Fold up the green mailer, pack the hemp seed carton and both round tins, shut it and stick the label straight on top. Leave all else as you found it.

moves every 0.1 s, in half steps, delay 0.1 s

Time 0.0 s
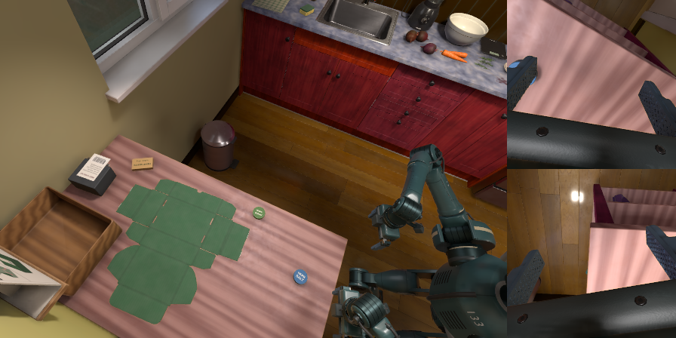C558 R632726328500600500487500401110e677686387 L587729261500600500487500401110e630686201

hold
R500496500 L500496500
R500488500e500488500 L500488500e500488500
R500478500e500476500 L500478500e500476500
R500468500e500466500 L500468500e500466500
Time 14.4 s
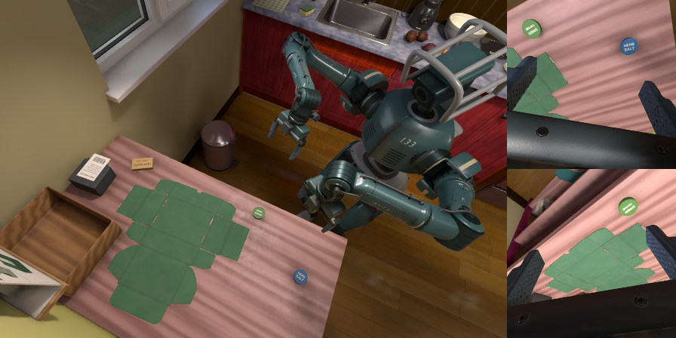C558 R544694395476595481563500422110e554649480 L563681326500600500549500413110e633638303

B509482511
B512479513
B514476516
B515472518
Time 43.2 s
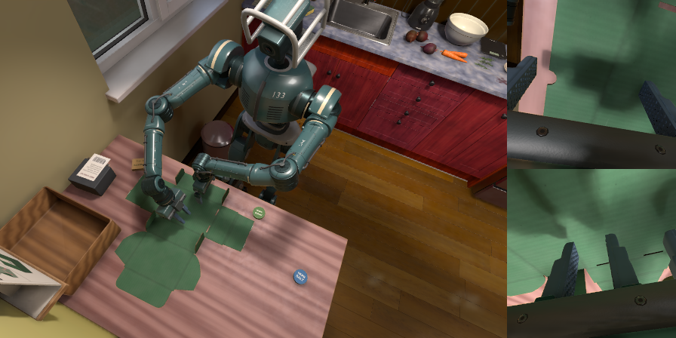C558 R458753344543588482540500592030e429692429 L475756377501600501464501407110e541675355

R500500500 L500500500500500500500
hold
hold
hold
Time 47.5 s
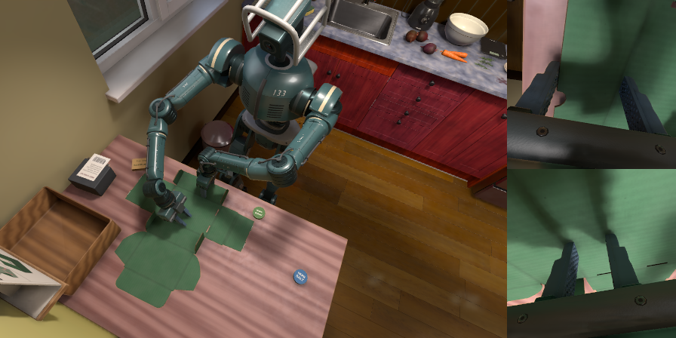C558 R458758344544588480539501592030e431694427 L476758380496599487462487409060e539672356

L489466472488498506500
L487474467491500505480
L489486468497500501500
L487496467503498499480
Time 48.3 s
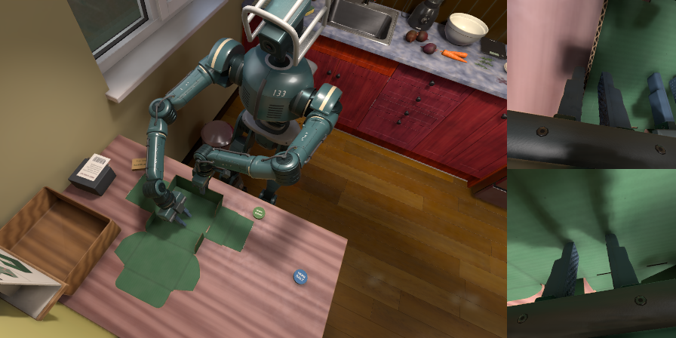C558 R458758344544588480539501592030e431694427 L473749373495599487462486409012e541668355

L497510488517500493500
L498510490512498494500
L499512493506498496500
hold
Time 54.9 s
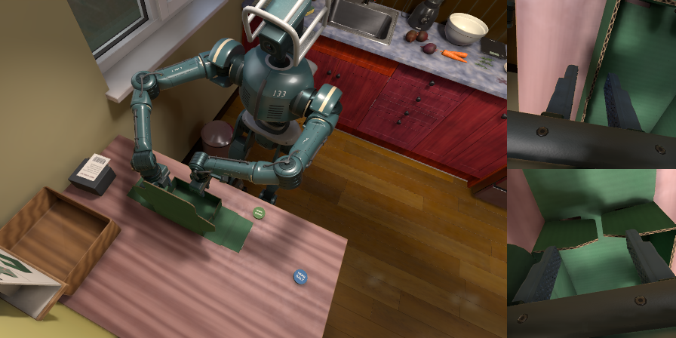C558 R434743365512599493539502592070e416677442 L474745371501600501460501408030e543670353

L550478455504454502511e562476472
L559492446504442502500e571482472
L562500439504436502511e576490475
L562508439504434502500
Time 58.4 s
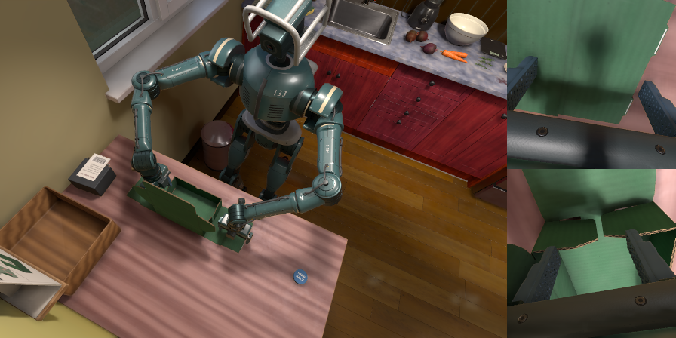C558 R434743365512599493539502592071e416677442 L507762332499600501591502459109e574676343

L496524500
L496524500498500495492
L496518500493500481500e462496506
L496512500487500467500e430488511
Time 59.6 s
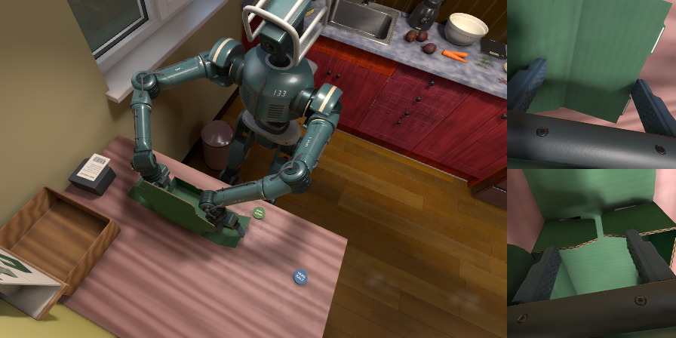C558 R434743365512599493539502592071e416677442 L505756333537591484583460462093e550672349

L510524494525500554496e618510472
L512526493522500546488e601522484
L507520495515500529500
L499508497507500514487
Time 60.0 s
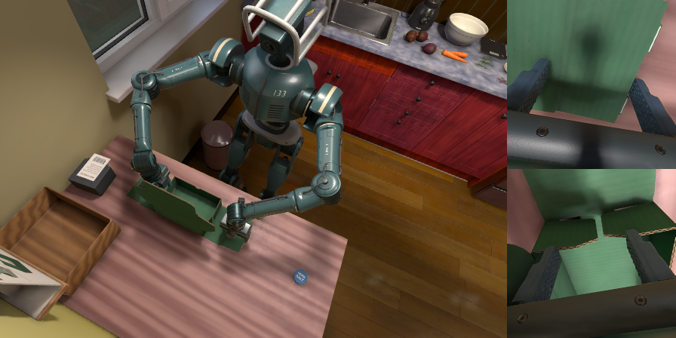C558 R434743365512599493539502592070e416676442 L508761332498600501591502458083e575675343

L496502498505500509500
L490498502506500510488
L485480504507500512500
L476462508507502517487
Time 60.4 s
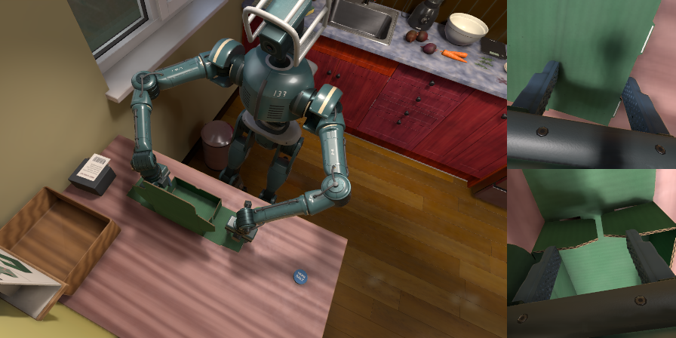C558 R434743365511599493539502592071e416677442 L510761331490599505591511459065e581676343

L472458509507502517500
L465462512508500515481
L465476512
L464490514504502506478
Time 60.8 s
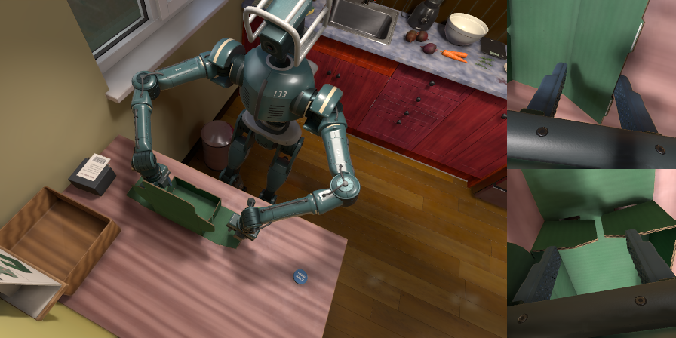C558 R434743366511599494539501592070e416677442 L509751332481598510589521460047e586674343

L472504511
L488504503501500503479
L494502499500500500500
L496502498501500498484
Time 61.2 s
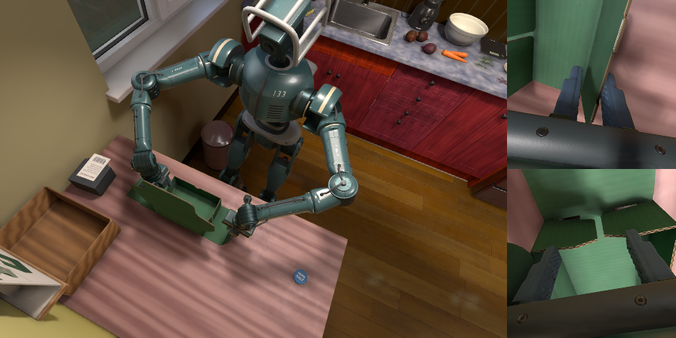C558 R434743366512599494539501592070e416677442 L504749334479597511588524459017e585673343

hold
L499502497499500497500
hold
hold
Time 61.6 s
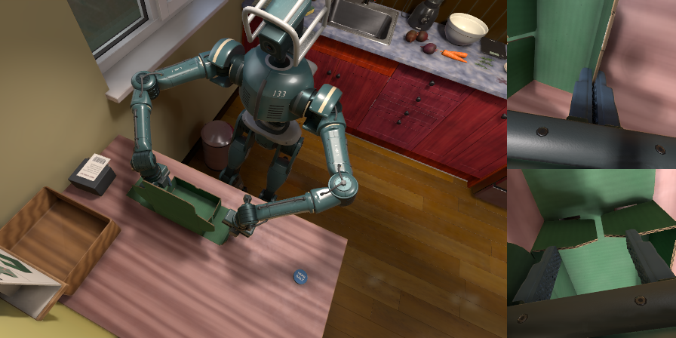C558 R434743366512599494539501592070e416677442 L504749334479597511588523459002e584673343

hold
L496506498496500489500
L493504501491500478500e456480499
L485504504482500463500
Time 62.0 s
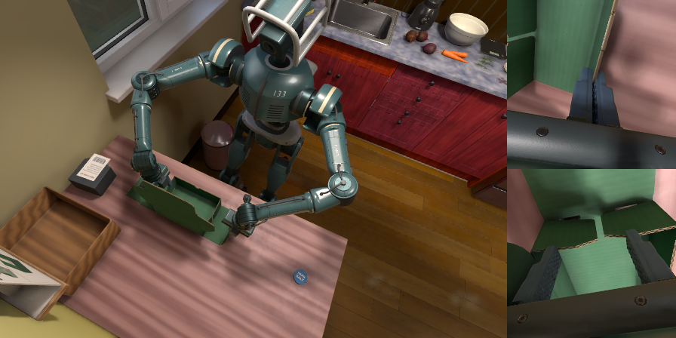C558 R434743366512599494539501592070e416677442 L504749334481598510589521459002e583673343

L480504506476500449500
L477506507473500441500
L477506507473500441500e359494545
L480500506475500446500
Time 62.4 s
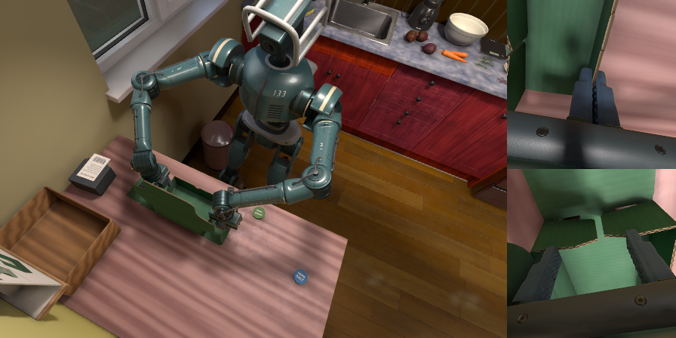C558 R434743366512599493539501592070e416676442 L499749336516599494590483459002e560668346

L482488505480500457500
L484472506490500480500
L482456505
L473450509
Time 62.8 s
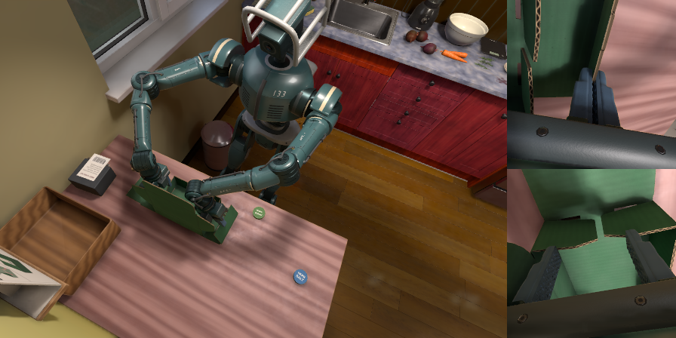C558 R434743366512599494539501592070e416677442 L495745337544588481580452463002e539669356

L465454512
L460466514501500503500
L465480512502500505514
L484498501507500517500e517484488
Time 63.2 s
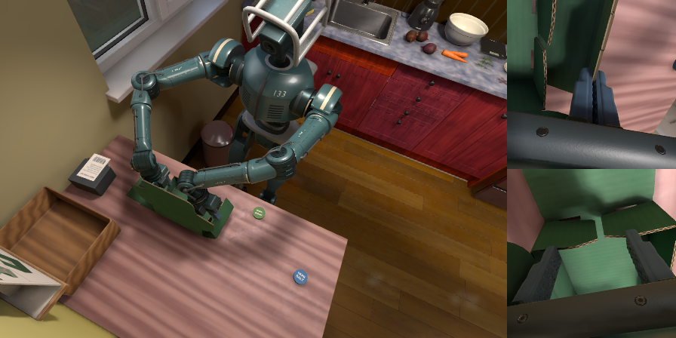C558 R434743366512599494539501592070e416677442 L489735340544588481580452463002e536665359

L503512493511500528524
L517518488516500532500
L519520489517500535520
L517520488517500535500
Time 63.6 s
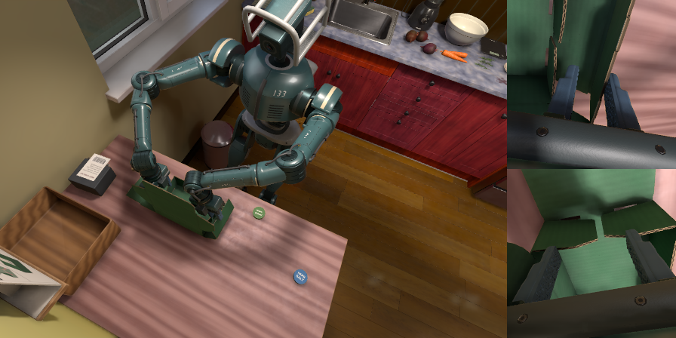C558 R434743366512599494539501592070e416676442 L490736340528595488587470460030e545662353

L515522487517500535519
L514526489519500538500
L511528492522500542518e594528479
L508530493523500544500
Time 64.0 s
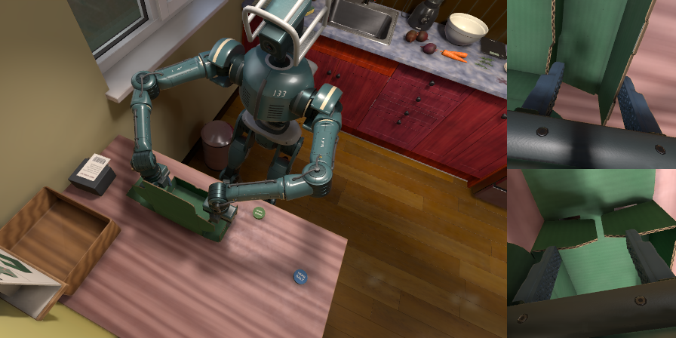C558 R434743366512599494539501592070e416676442 L494740338500600501591501458058e565666345

L505530494522500546518
L502530496521500548500
L496528498523500549518
L491524500524500547500
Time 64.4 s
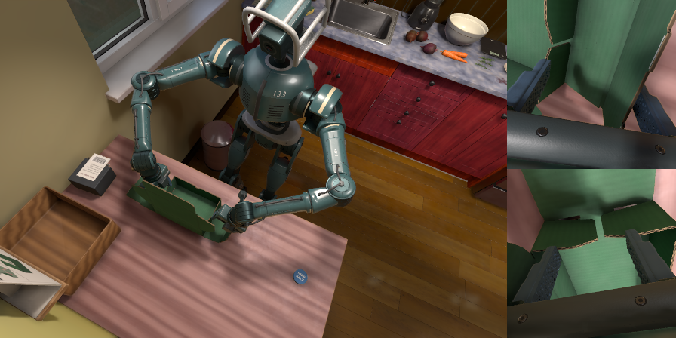C558 R434743366512599494539501592070e416677442 L496746338464592517583540462085e585676343

L486518502520498543509
L474502508514498531500
L463480513510500520500e494518504
L462460515513500524500e500514504
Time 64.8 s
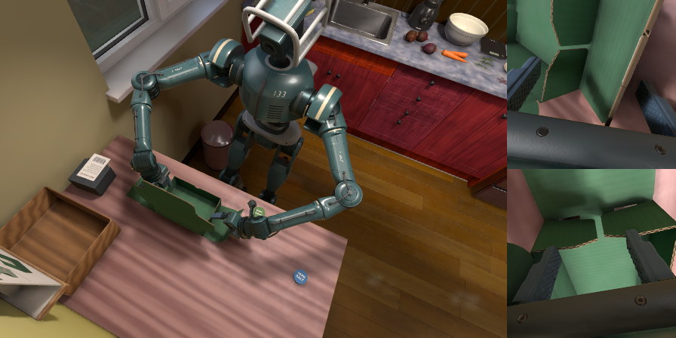C558 R434743366512599494539501592070e416677442 L493749339438573529566569470102e595689346

L468448511516500532495e514522509
L467448513520500543500e513544515
L462456515522500546489e506558520
L468478511517500535500
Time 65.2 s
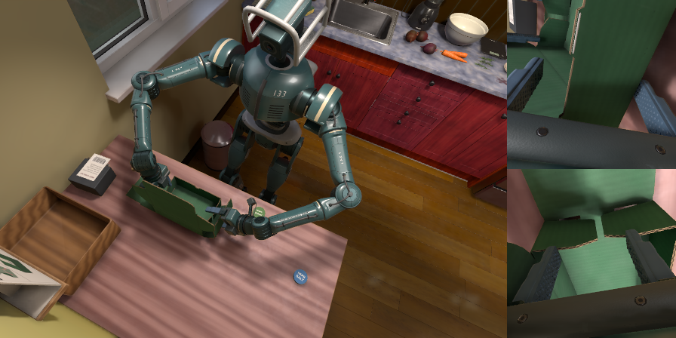C558 R434743366512599494539501592070e416676442 L486738342423552536547586479097e596695348

L477496507510500520486
L488508501
L496514500502500501484
L498518499499500497500
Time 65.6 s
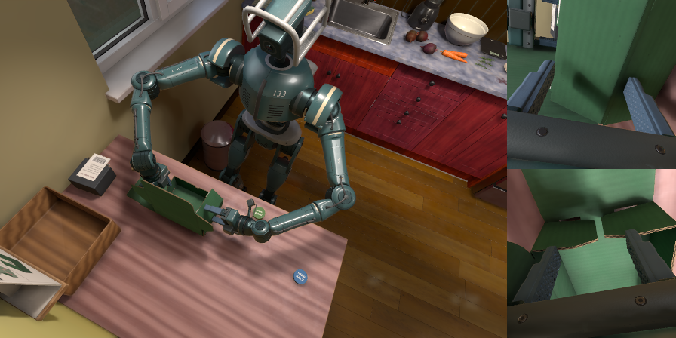C558 R434743366511599494539501592070e416676442 L482735344415534540531594487075e595703351

L496518498498502495487
L496518498496502489500
L493516501492500480500
L487518505484500464500
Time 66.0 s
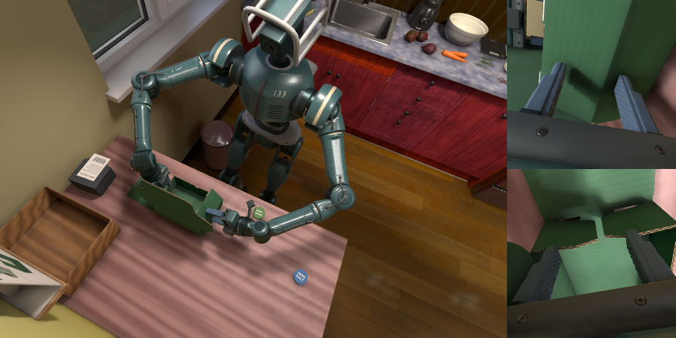C558 R434743366511599494539501592070e416676442 L482738344416537540534593485054e595702350

L483518507477502447500
L483518507473502436500e427392467
L487522505470500433500
L488524503468500432500
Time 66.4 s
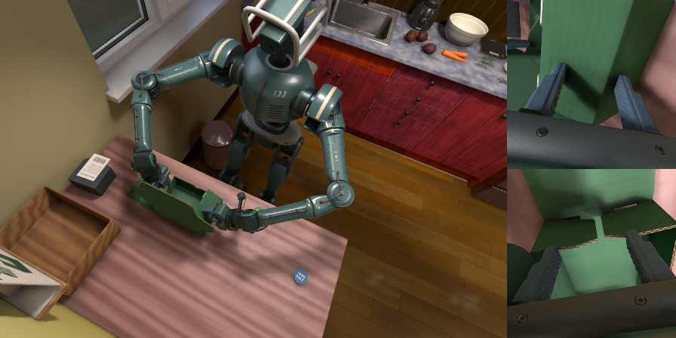C558 R434743366511599494539501592070e416676442 L480741345436571531565571471053e585685344

L488524501469500434500
L492520498475500446500
L493516497482500463500e422472520
L495512496490500480500
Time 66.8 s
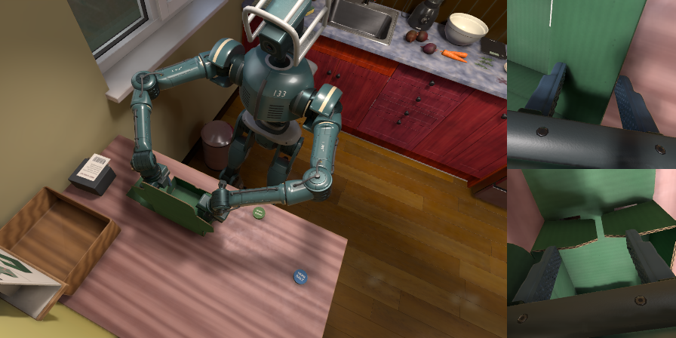C558 R434743365512599493539502592070e416677442 L478745346476596513587527460053e562671345

hold
hold
L498508495492498498497
L497512492482498496493
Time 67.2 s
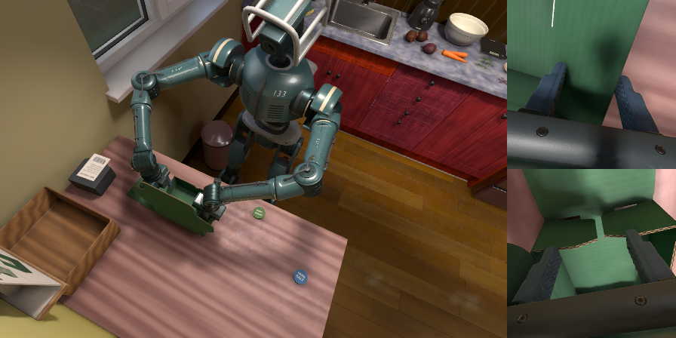C558 R434743365512599494539502592070e416677442 L478746346484598508589518459054e557668347

L496520489467498495500
L494530484454496498491
L497538479450496503500
L497542479449498509489
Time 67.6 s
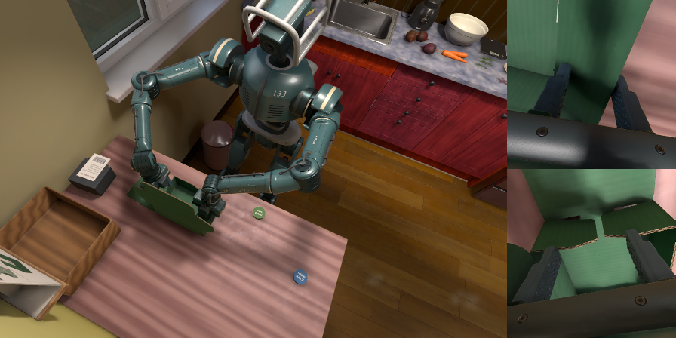C558 R434743365512599493539502592071e416677442 L478748344487598485591506458040e553664349

L501540480457498511500
L499532484471500510490e490524502
L504528487484500506487e504526495
L507526486496500500490e507522495
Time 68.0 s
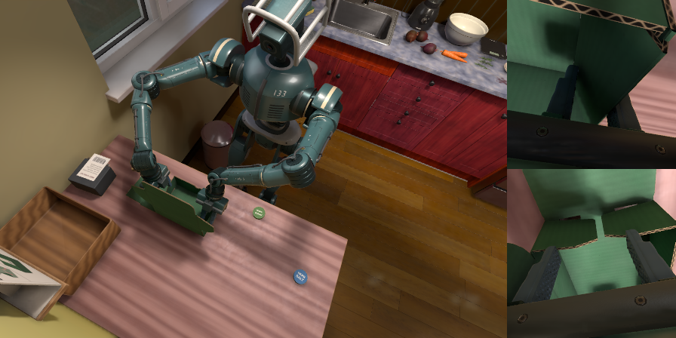C558 R434743365511599493539502592071e416677442 L479753342480587455591499458028e549663351

L510526485501500498490e506512496
L510528483501498498490e506512496
L510530483502498496490e504516497
L510536483502498496490
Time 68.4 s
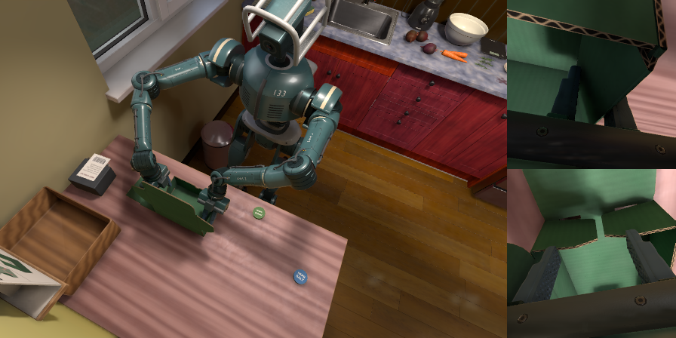C558 R434743365512599493539502592071e416677442 L479754341478585453590500457023e550665350

L512546484502498496490e507536495
L512556484502498496490e508548493
Re504516495 L512564484503498495500e506548496
L512570484
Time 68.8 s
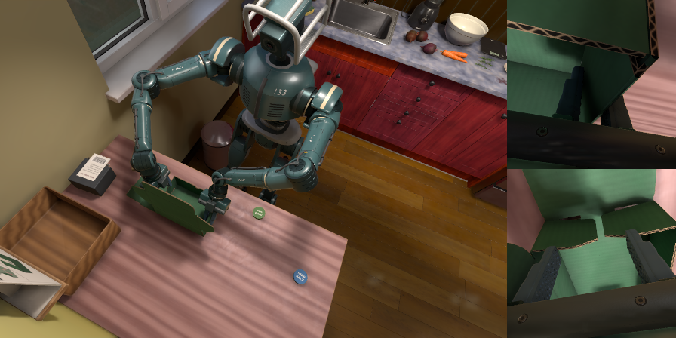C558 R434743365511599493539502592071e417676442 L480755341477585452591500458017e552667349

L511562485503498493496
L509550486503500495500
hold
hold
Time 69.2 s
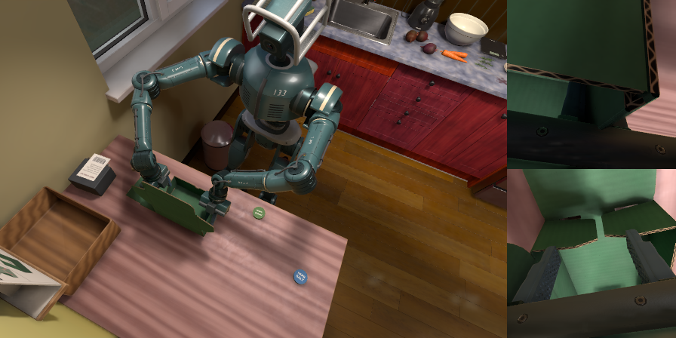C558 R434743365511599493539502592071e416677442 L481758341480586453591499458012e552671349

hold
hold
R496506494501500498500 L496506494500500500500
hold
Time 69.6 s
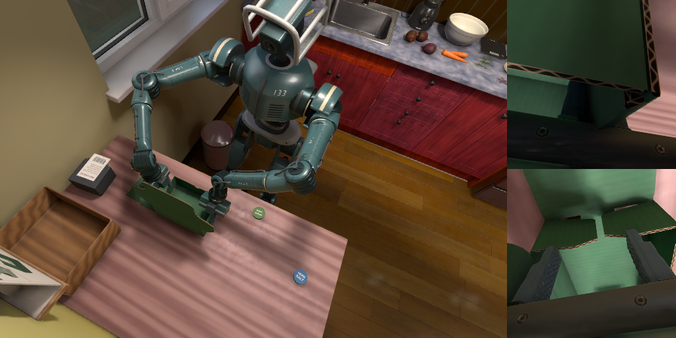C558 R434743366511599493539502592071e416677442 L481759341480587455591499458012e552671349

R497508496503500499500
hold
hold
L500512496
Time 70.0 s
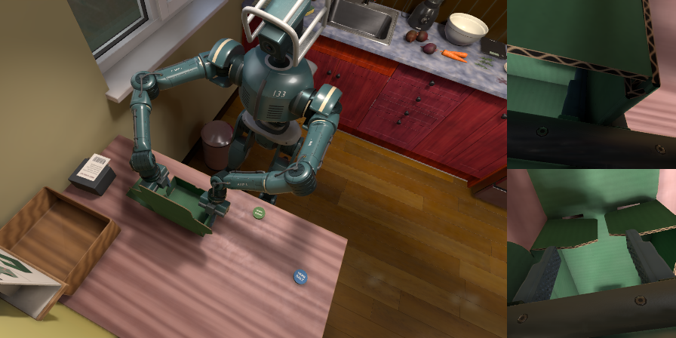C558 R434742365511599493539502592071e416676442 L481758341481588456591499459012e552670349

L501516494
L504526491494502499500
L508538488
L512548488494500499500
L515554487492500498500
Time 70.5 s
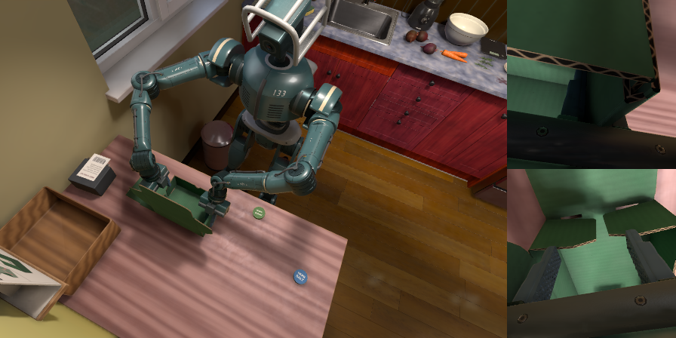C558 R434742365512599493539502592070e416676442 L481759341480587455591499458012e552671349

L515556487
hold
L516556485
hold
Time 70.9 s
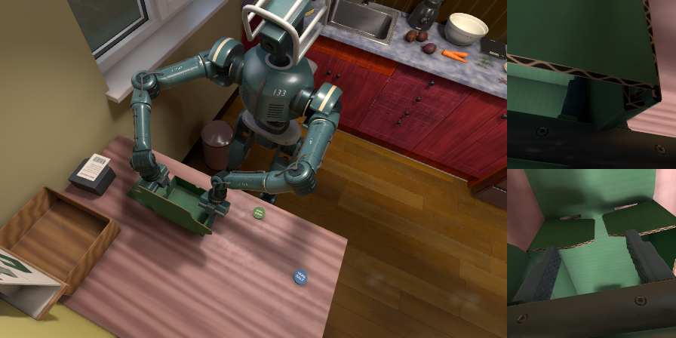C558 R434742365512599493539502592070e416676442 L481759341480587455591499458012e552672349

L516554485
L516554485491500500500
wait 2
L514548485
L513540486e496516503
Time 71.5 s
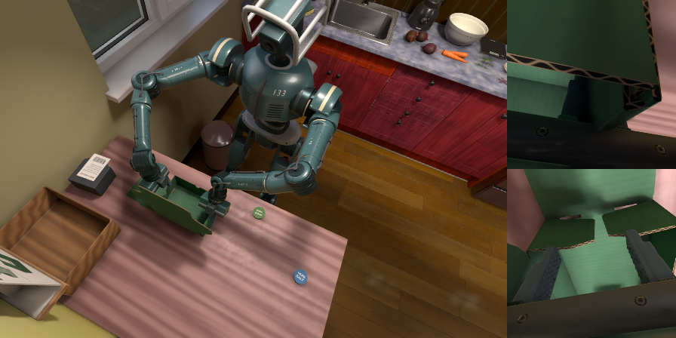C558 R434742365512599493539502592070e416677442 L481759341480587455591499458012e552672349

L511526487e495506502
L508512488
L505502489
L503496490
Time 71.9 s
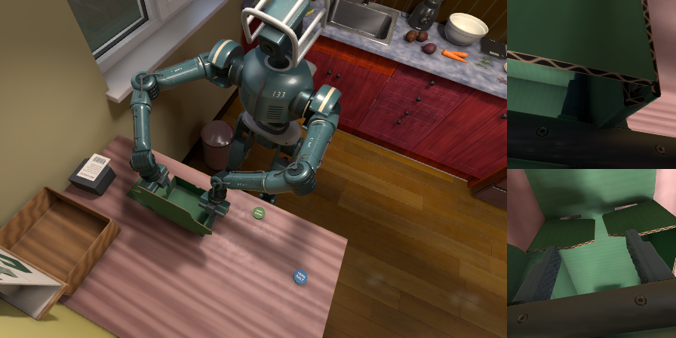C558 R434742365512599493539502592070e416677442 L481759341481587455591498458012e552671349

L503496490490502502497
L502500492
L502502492496500500500
hold
L503506493
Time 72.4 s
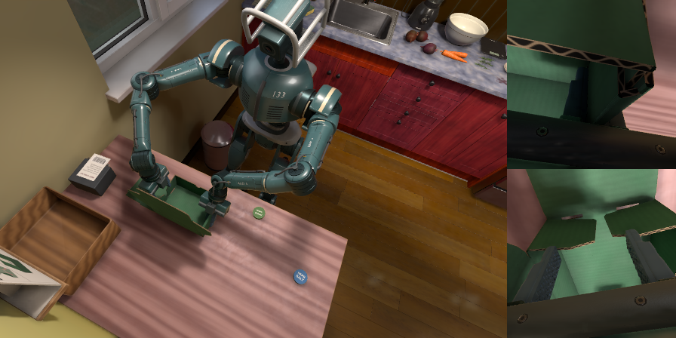C558 R434742365512599493539502592070e416677442 L481758340480586454590498457009e552670349

L503512493
L506522492496500500500
L509534491497500501500
L511544490497498501500
L511552490
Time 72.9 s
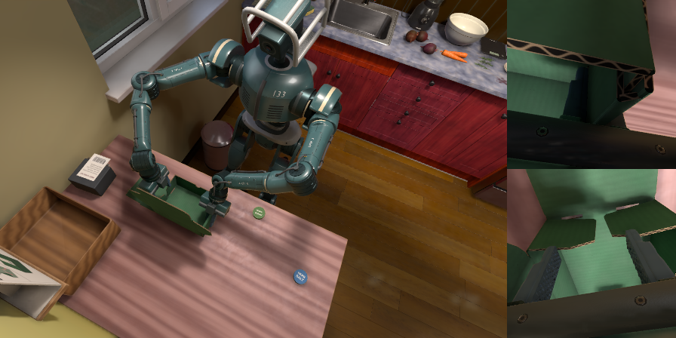C558 R434742365512599493539502592070e416677442 L481758340479586453591499458010e553671348

L513552491
hold
L512550488
hold
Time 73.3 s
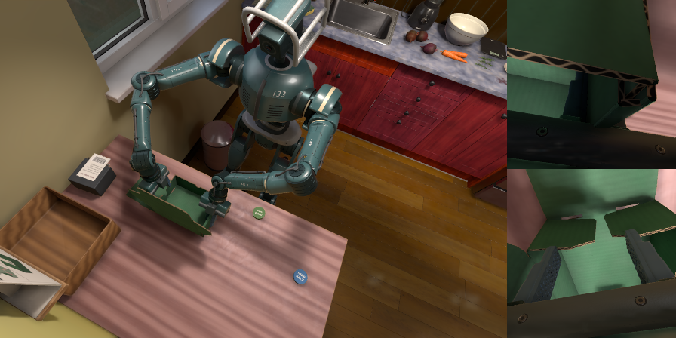C558 R434742365511599492539503592070e416677442 L481759340479586454591500458010e553671348

hold
hold
R500512500 L512546488494502499495
R501514503505502498500 L512542488495502497495
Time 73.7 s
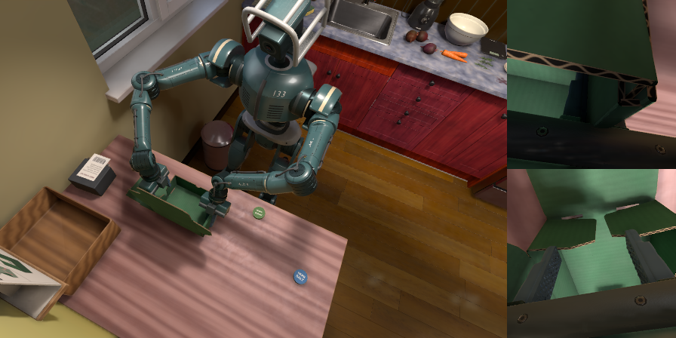C558 R434742365511599492539503592069e416677442 L481759340479586454591500458009e553672348

R502518505 L511532487492502494495
R502524510508502497500 L511524487491502491510
R502528514511504496500 L509512486490502489500
R500534518511504496500 L506504487490500489500
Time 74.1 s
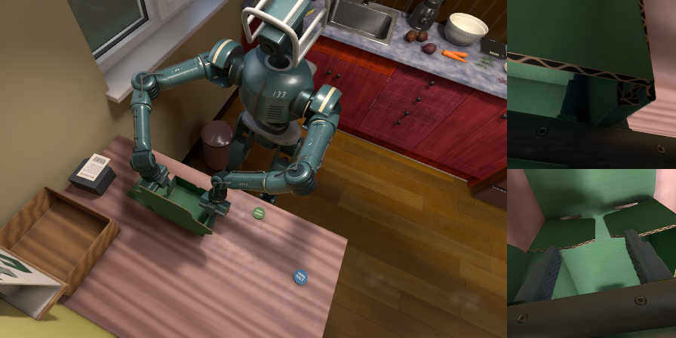C558 R434742365512599493540501592069e416677442 L481759340482587453590496457018e552671349

R501536521512504497500 L503498488490500493500
R501538521 L501494489492500494500
R499538520 L500494491493500497500
hold
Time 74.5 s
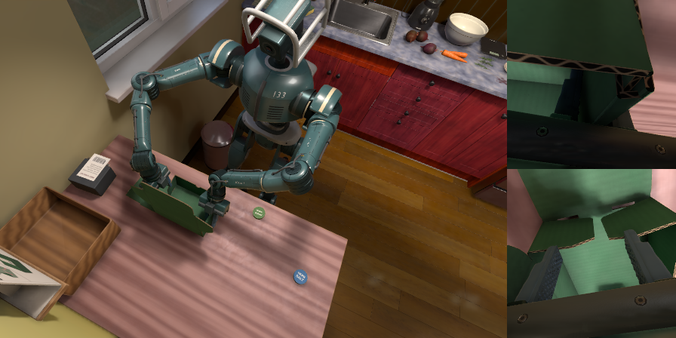C558 R434743366512599494542500591067e416677442 L482758340486586451590490457020e550670350

L500504491496500500494
L500508491
L504516491
L508524488
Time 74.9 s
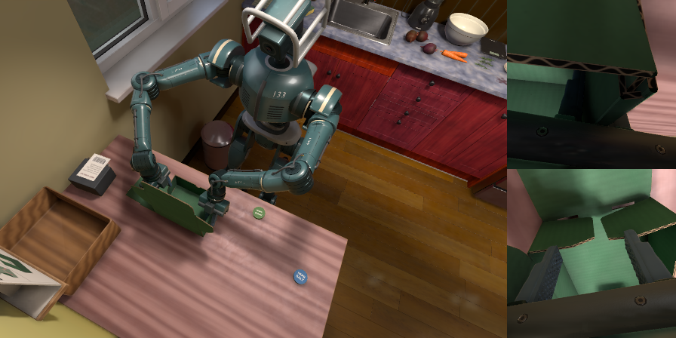C558 R435743366513599494542500591067e416677443 L481758340485586451589490456015e550671350

L511534487
L512542488e491516505
L513548486e488518506
L513550486e494528504
